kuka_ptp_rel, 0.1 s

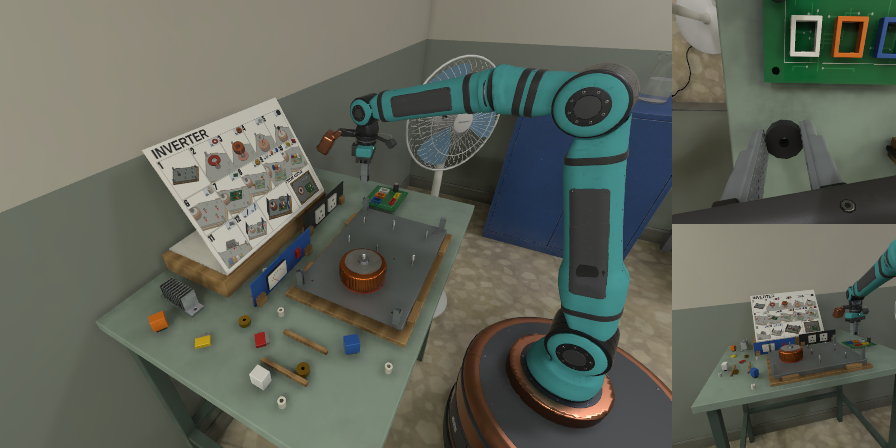R joints -7 13 94 0 73 -28, 777 81 863, 0 0 -100, -56 83 0, 29. Base. Camera 77 818 1385, 62 -53 -58, -66 -75 -1

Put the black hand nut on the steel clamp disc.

PTP_REL {A1 -1.26, A2 -1.77, A3 1.23, A4 -0.02, A5 0.58, A6 -3.08}
GRIP(20.8)
